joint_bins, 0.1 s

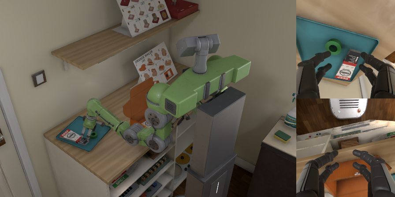R joints -9 -39 25 140 126 145 46, 298 -143 76, 25 11 -96, 2 99 12, 36, tips 19 -26 146, 18 26 147, -18 26 147, -18 -26 147. L joints 11 0 59 49 139 113 75, 598 316 62, 25 12 -96, -56 83 -4, 74, tips 18 45 146, 18 -45 146, -18 -45 147, -18 45 147. Torso joints 731. Base. Camera -715 990 1357, 60 -54 -58, -67 -74 0

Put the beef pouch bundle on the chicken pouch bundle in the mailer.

128 128 128 128 128 128 128 71 128 128 128 128 128 128 128 128 128 128 128 128 134 159 112 102 130 130 105 150 128 128 128 128 128 128 128 128 128 128 128 128 128 128 128 128
